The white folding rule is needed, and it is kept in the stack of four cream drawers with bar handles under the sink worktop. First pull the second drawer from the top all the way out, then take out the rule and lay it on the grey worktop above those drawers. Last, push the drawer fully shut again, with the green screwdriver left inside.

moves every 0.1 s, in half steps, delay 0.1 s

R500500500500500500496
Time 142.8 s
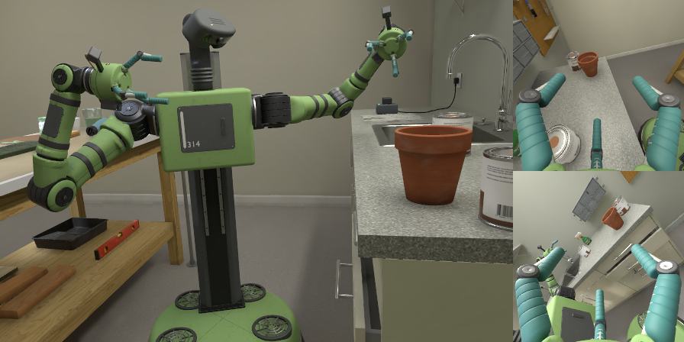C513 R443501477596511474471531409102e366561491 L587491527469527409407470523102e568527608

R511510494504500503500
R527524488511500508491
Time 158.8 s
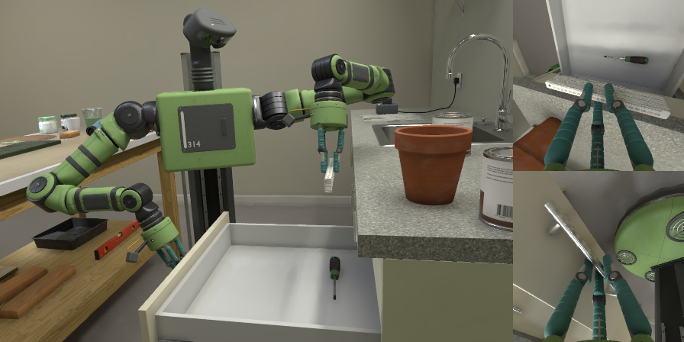C513 R443620488546588489414547520018e350570516 L537551475492594468470528591022e584512547

L639470514500500500500
L626498510
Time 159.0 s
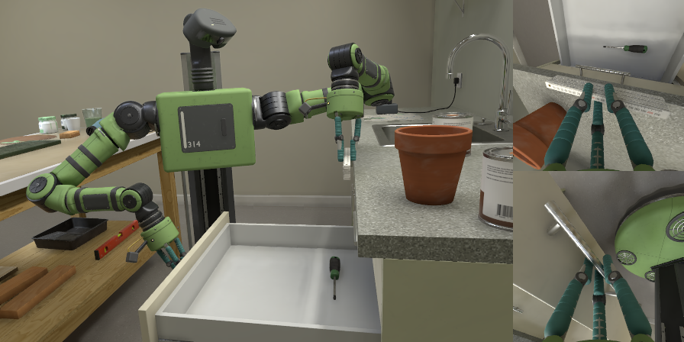C513 R443620488546588489414547520018e350570516 L547546476492594468470528591022e585514552

L605518505
L569534502
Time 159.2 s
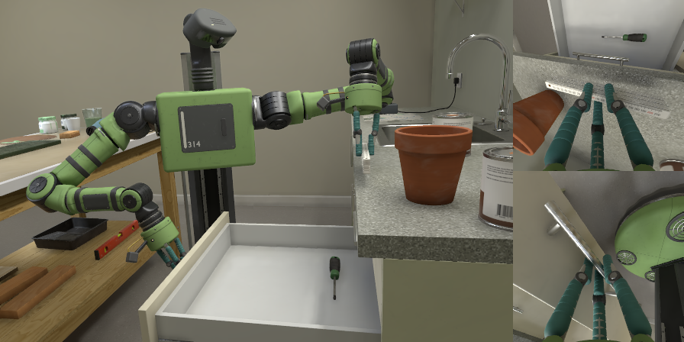C513 R443620488546588489414547520018e350570516 L558544477491594468470528591022e585517556

L537538501
R482504505 L513530500
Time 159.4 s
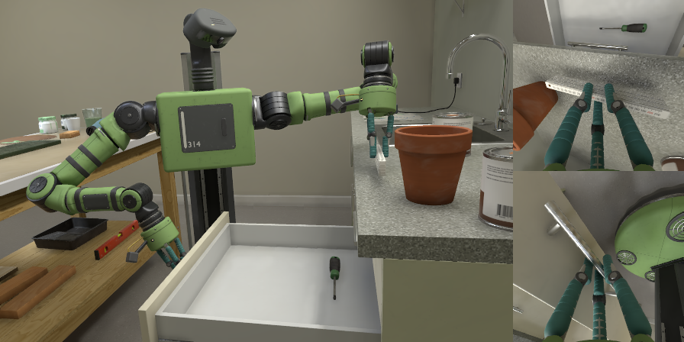C513 R443620488546588489414547520018e350569516 L565547477491594468470528591022e586520558

hold
hold
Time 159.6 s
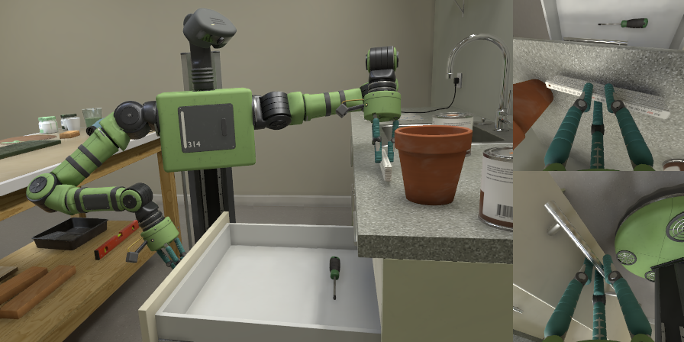C513 R443620488546588489414547520018e350569516 L567550477492594468470528591022e586521559

hold
L496498502
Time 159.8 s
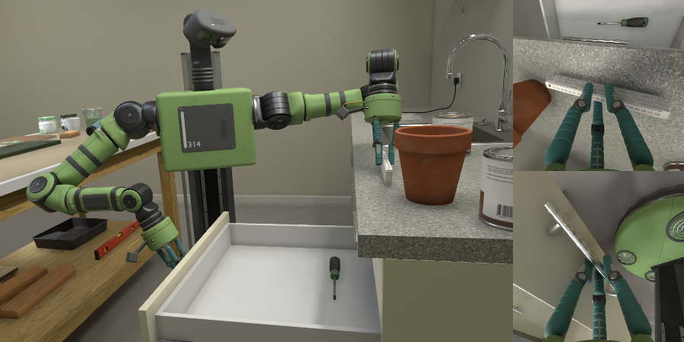C513 R443620488546588489414547520018e350569516 L567551477492594468470528591022e586521559

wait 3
L496496502
hold
hold
L496498502
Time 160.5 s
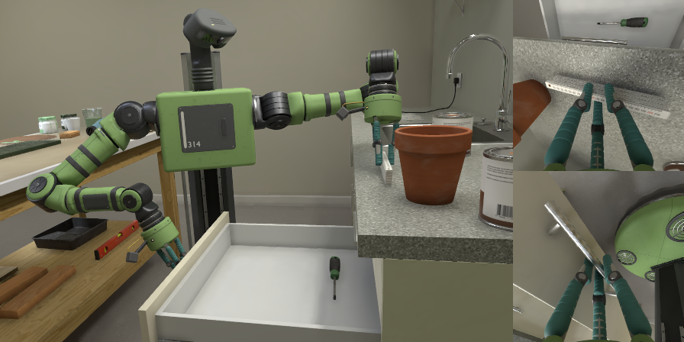C513 R443620488546588489414547520018e350569516 L567551477492595468470528591022e586521559

L496504500
L496510500
L496514502
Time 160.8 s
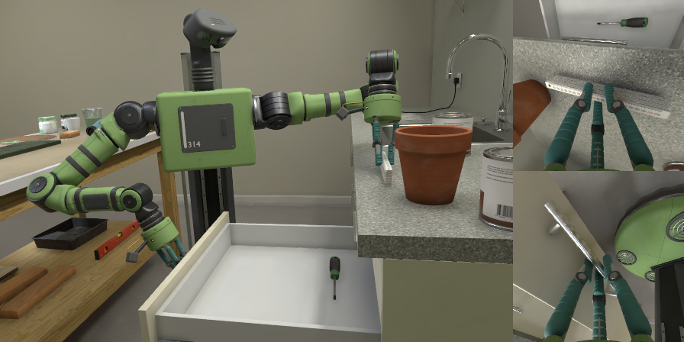C513 R443620488546588489414547520018e350569516 L567551477492594468470528591022e586521559

L496514502
R498500501500500500500 L496498502
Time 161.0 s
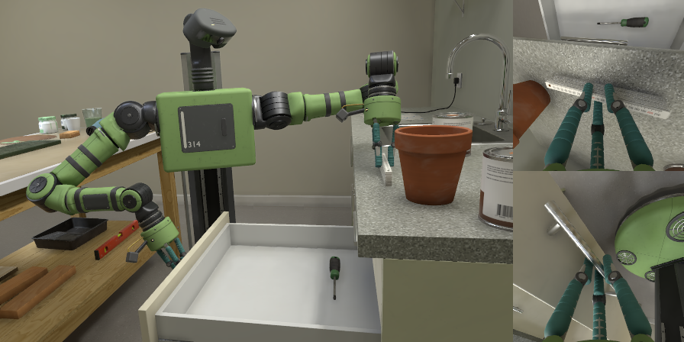C513 R443620488546588489414547520018e350569516 L567552477492594468470528591022e586521560

hold
hold
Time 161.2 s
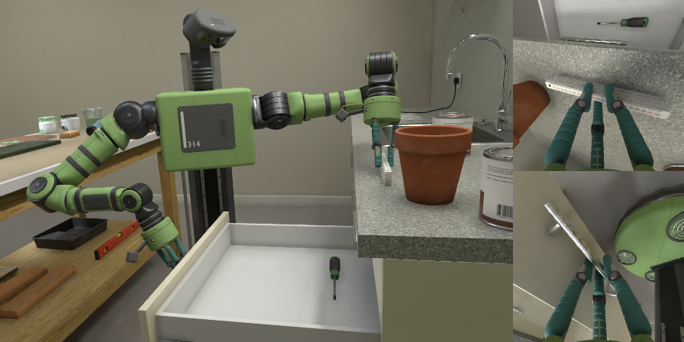C513 R443620488546588489414547520018e350570516 L567552477492594468470528591022e586521560

hold
hold
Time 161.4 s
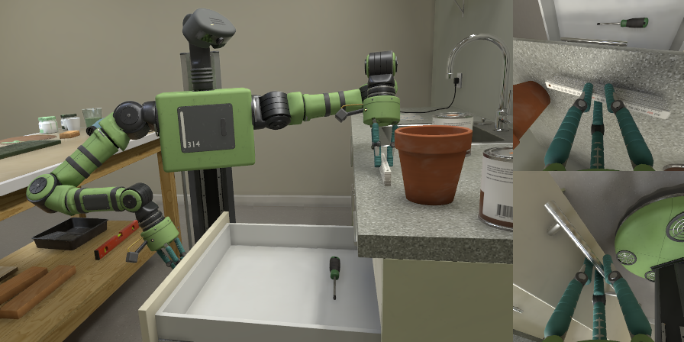C513 R443620488546588489414547520018e350570516 L567552477492595468470528591022e586522560

hold
L500498500
L500502500
L500506500
L500512500
L499516503
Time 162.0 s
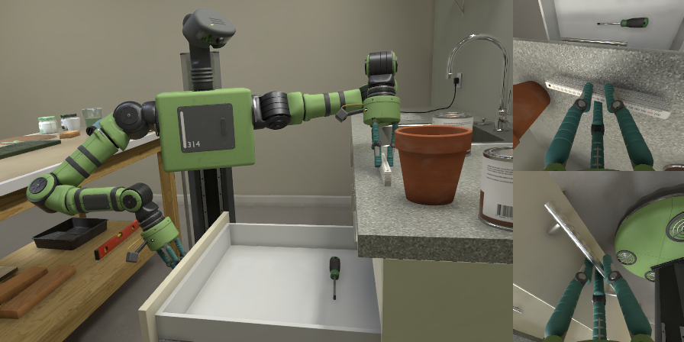C513 R443620488546588489414547520018e350570516 L567552477492594468470528591022e586522560

R500500500 L500500500
hold
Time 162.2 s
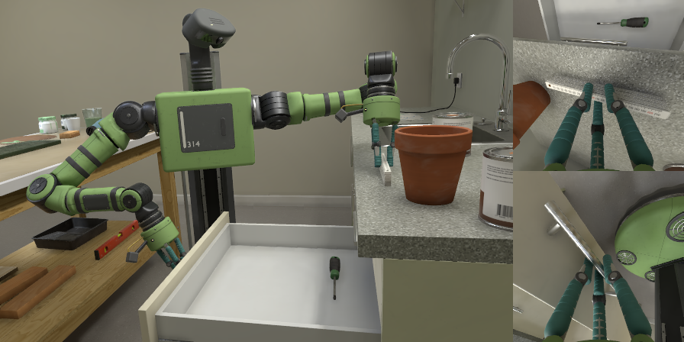C513 R443620488546588489414547520018e350570516 L567552477493594468470529591022e586522560

hold
hold
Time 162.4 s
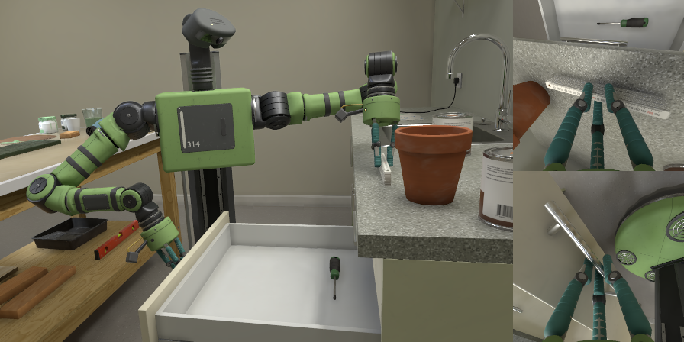C513 R443620488546588489414547520018e350570516 L567552477492594468470528591022e586522560

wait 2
L500500500500500500535
hold
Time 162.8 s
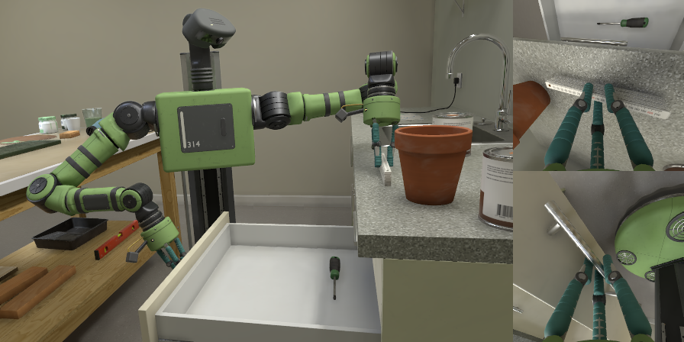C513 R443620488546588489414547520018e350570516 L567552477492594468470528591022e586522560

hold
hold
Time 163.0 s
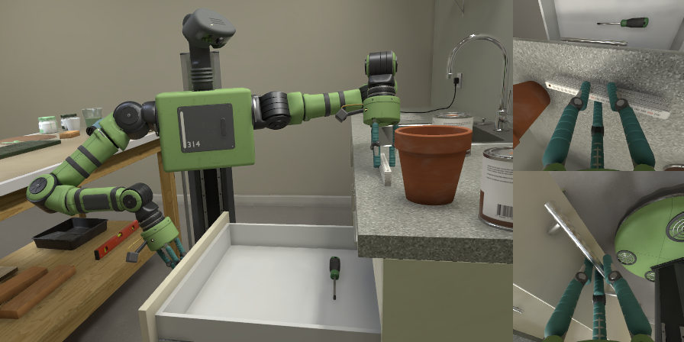C513 R443620488546588489414547520018e350570516 L567552477492594468470528591041e586522560

hold
L499486503
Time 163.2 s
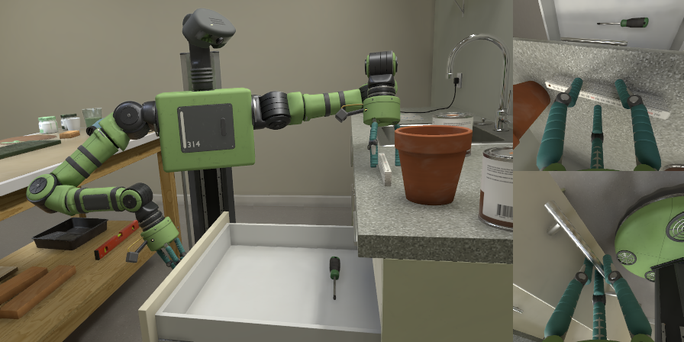C513 R443620488546588489414547520018e350570516 L567552477492594468470528591057e586522560

L501468506500500500516
L501436511
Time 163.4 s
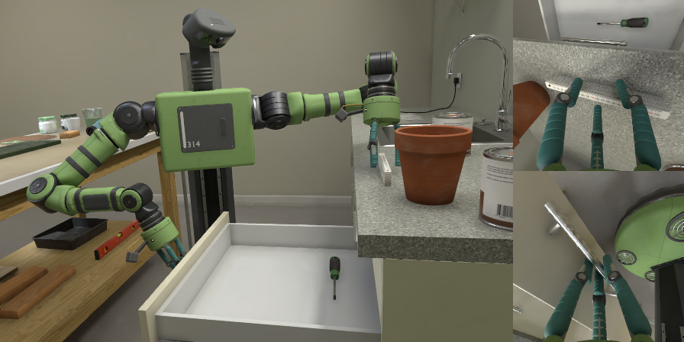C513 R443620488546588489414547520018e350570516 L567552477492594468470528591057e586522560

L503410514500500500537
L487396518
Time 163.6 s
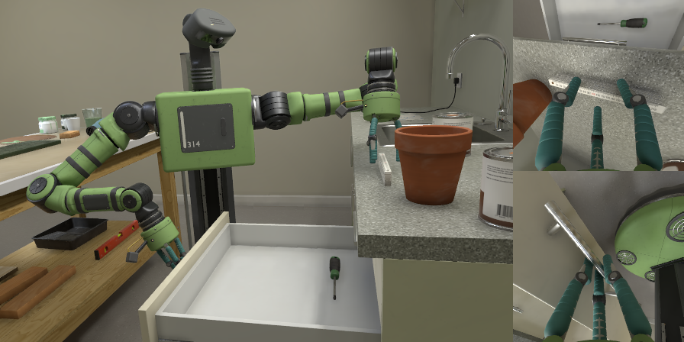C513 R443620488546588489414547520018e350570516 L567548478492594468470529591071e586521559

L466394518500500500507
L444408519
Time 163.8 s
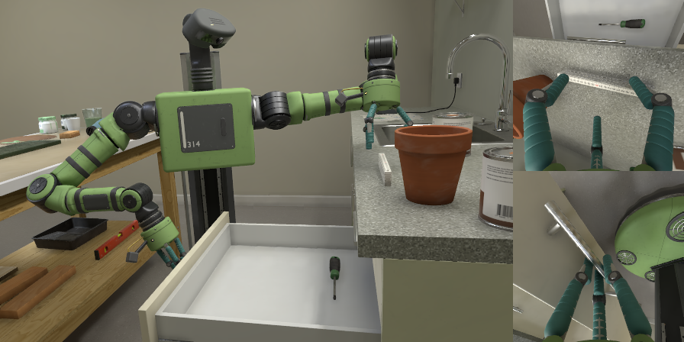C513 R443620488546588489414547520018e350570516 L567540479492594468470529591094e586519558

L431426514
L431446512502500499503
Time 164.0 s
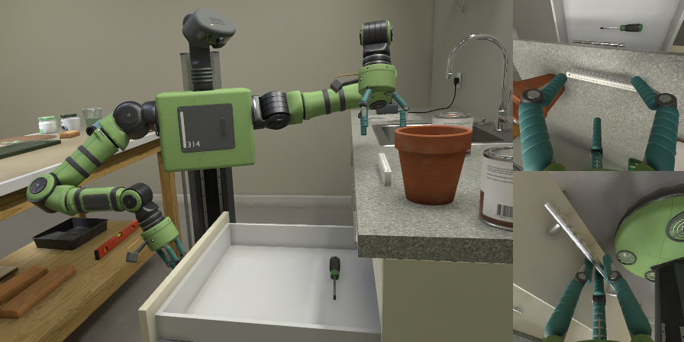C513 R443620488546588489414547520018e350570516 L563532481492594468470529591099e585516556

L441462509
L457476505
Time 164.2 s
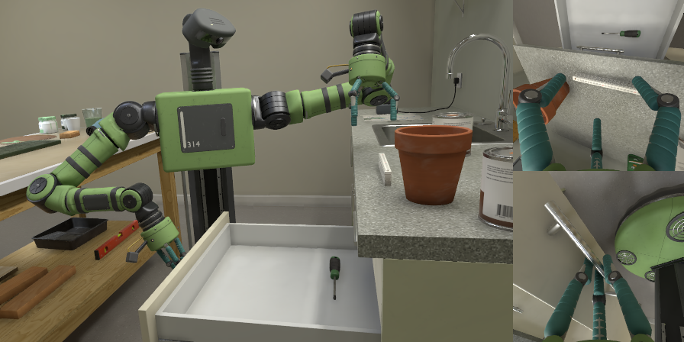C513 R443620488546588489414547520018e350570516 L558527482493594468470529591102e585513553

hold
hold
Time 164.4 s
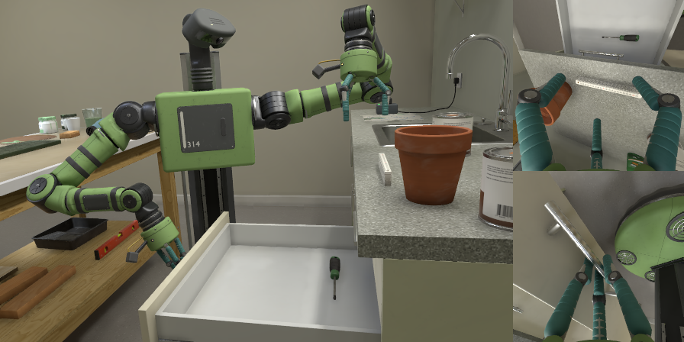C513 R443620488546588489414547520018e350570516 L554525482493595468470528591102e584511552

hold
hold
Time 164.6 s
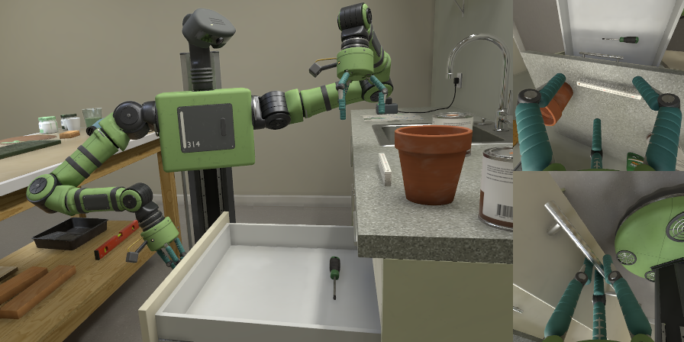C513 R443620488546588489414547520018e350570516 L552524482493595468470528591102e584510551

L500500500
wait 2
L503502501
hold
L504502498
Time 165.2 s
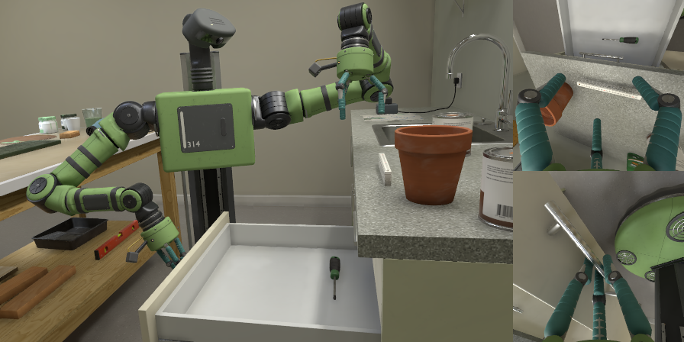C513 R443620488546588489414547520018e350570516 L552524482493595468470528591102e584510551

L502502499
hold
